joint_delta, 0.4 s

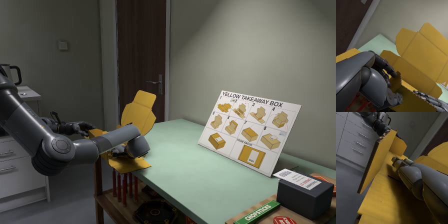R joints 23 41 -31 87 103 -65 -65, 513 -118 758, -10 38 -92, 18 92 36, 28, tips 58 103 74, 33 143 96, 6 153 101, -22 145 96. L joints -23 21 -22 123 32 -18 58, 486 103 854, 38 -89 -26, -92 -39 -1, 29, tips 17 -17 123, 26 -71 126, 6 -53 115, -13 -51 114. Torso joints 632. Base. Camera 55 -1101 1261, 58 78 -23, 80 -60 2

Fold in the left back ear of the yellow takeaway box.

R522496467478468494548498t499500500i500500500m500496505r504470523 L529653497496627563510499t500493500i500501499m500486508r499484507 T499 B500500500
